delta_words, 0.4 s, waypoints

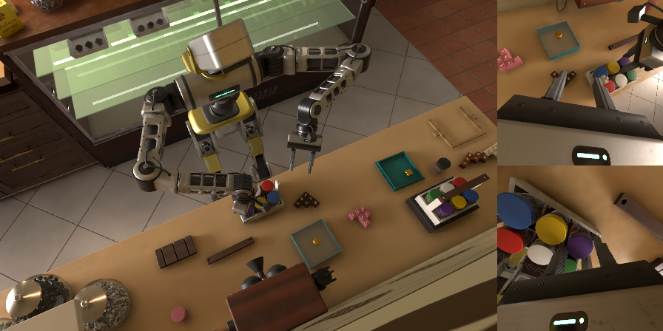R -77 1096 392, 0 100 -1, -37 -1 -93, 50. L 115 978 491, -14 71 -69, -98 0 20, 50. Base. Camera 1165, -6 89 46, 100 7 0

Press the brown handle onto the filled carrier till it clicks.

R up 16 tipaway 0 L right 0
